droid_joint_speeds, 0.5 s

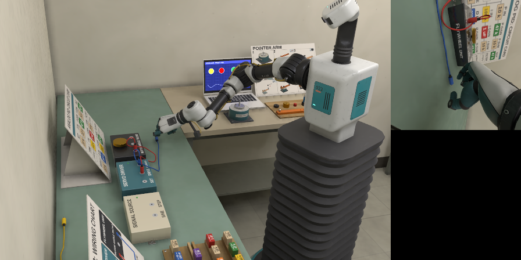R joints -30 67 100 -1 -54 44, 346 -629 33, -14 -64 -75, 98 -22 0, 22, tips 16 20 107, 17 71 107, 6 44 74, -10 40 66, -21 40 59. Torso joints 350. Base. Camera 1376 798 977, -58 -67 -46, -77 64 4

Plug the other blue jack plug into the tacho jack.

[0.53, -0.48, -0.25, -0.25, -0.18, -0.54, 0.84, 0.001, 0.000, 0.000, 0.001, -0.003, 0.000, 0.000, 0.000, 0.000, 0.000, 0.000, 0.000, 0.000, 0.000, 0.000, 0.000, 0.000, 0.000, 0.000]
